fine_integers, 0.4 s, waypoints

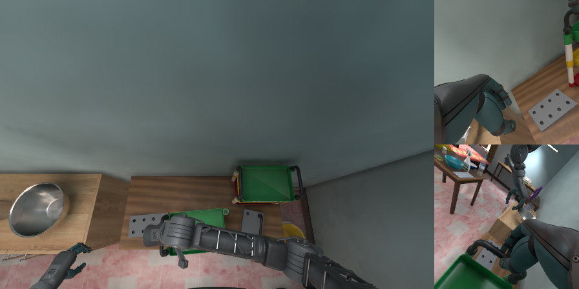R 138 205 410, -1 1 -100, -13 99 1, 9, tips 16 36 124, 24 61 125, 6 60 125, -10 44 56. L 58 498 367, 0 0 -100, -100 0 0, 30, tips 15 -24 124, 24 -70 125, 6 -69 125, -10 -41 66. Base. Head 0 69. Camera 216 0 1143, 36 0 -93, 0 -100 0
13783,20470,40953,1972,-31305,-207,885,1559,3646,12373,2369,6055,12503,587,6008,12479,-1038,4355,5591,5845,49833,36743,22119,-22223,-1,3017,1472,-2428,12415,2363,-6967,12542,618,-6922,12544,-996,-4059,6612,0,0,0,8,12000

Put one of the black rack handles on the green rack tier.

13761,20401,40396,1831,-31317,-351,0,1638,5081,11849,2266,5305,12223,601,5250,12135,-1035,4266,5586,5840,49827,36743,22118,-22223,-1,3042,1452,-2451,12426,2359,-6962,12544,616,-6915,12547,-993,-4055,6571,0,24,0,-21,12000
